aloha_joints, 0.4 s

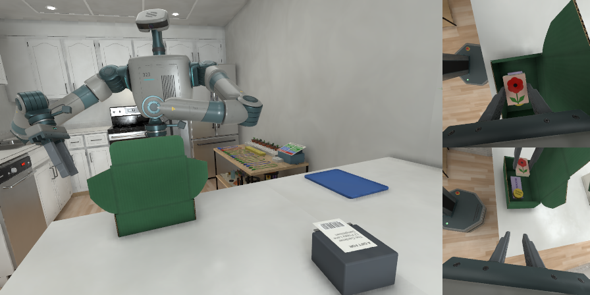R joints 36 51 -33 119 73 -88 -44, 550 -253 1108, 19 38 -91, 98 0 20, 35. L joints 63 22 -75 104 67 -99 2, 550 50 1047, 0 0 -100, 97 26 0, 56. Torso joints 928. Base. Camera 1303 222 1325, -97 5 -22, 6 100 -6
[1.103, 0.383, -1.314, 1.809, 1.163, -1.727, 0.030, 0.44, 0.628, 0.886, -0.574, 2.078, 1.272, -1.542, -0.772, 0.27, 0.928, 0.000, 0.000, 0.000]

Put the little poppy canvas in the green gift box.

[1.029, 0.378, -1.360, 1.741, 1.076, -1.641, -0.016, 0.36, 0.628, 0.886, -0.574, 2.078, 1.272, -1.543, -0.772, 0.27, 0.928, 0.000, 0.000, 0.000]
